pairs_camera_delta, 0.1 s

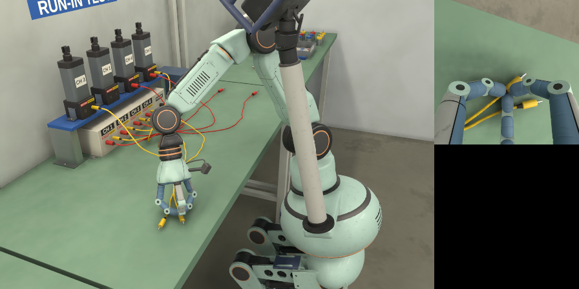R -97 185 974, 15 99 8, -69 16 -71, 7, tips 0 -10 133, 12 7 131, -8 6 133. Base. Camera 631, -3 -88 -48

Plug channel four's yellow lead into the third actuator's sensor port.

position x=+1 y=-15 z=-8 rotation rx=+0.0 ry=+0.0 rz=-0.2 grip=-7 thumb thumb_x=+0 thumb_y=+3 thumb_z=-2 index index_x=-2 index_y=-1 index_z=+0 middle middle_x=+3 middle_y=-3 middle_z=-3 | base forward=+0 left=+0 turn_left=+0.0
